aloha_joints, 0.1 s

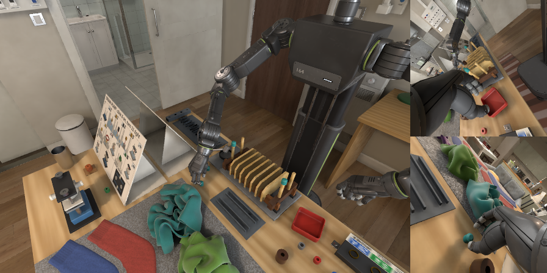R joints 53 21 -76 61 41 -41 32, 603 -92 36, 0 0 -100, 94 33 0, 28, tips 12 19 105, 20 59 106, 5 59 105, -9 34 56, -18 33 50. L joints 97 85 -119 107 122 -53 -74, 369 341 186, 1 1 -100, -22 98 1, 29, tips 13 -19 104, 20 -60 105, 5 -60 105, -8 -34 55, -18 -33 50. Torso joints 815. Base. Camera 917 368 734, -46 -61 -65, -79 61 -2
[1.695, 1.489, -2.083, 1.872, 2.121, -0.916, -1.285, 0.35, 0.013, -0.019, 0.104, 0.020, -0.060, 0.105, 0.005, -0.060, 0.105, -0.008, -0.034, 0.055, -0.018, -0.033, 0.050, 0.920, 0.372, -1.326, 1.073, 0.716, -0.709, 0.551, 0.35, 0.012, 0.019, 0.105, 0.020, 0.059, 0.106, 0.005, 0.059, 0.105, -0.009, 0.034, 0.056, -0.018, 0.033, 0.050, 0.815, 0.000, 0.000, 0.000]

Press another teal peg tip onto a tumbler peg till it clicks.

[1.695, 1.489, -2.083, 1.871, 2.122, -0.916, -1.286, 0.36, 0.013, -0.019, 0.104, 0.020, -0.060, 0.105, 0.005, -0.060, 0.105, -0.008, -0.034, 0.054, -0.018, -0.033, 0.049, 0.905, 0.351, -1.330, 1.026, 0.713, -0.674, 0.540, 0.35, 0.012, 0.019, 0.105, 0.020, 0.060, 0.106, 0.006, 0.059, 0.105, -0.009, 0.034, 0.056, -0.018, 0.033, 0.050, 0.815, 0.000, 0.000, 0.000]
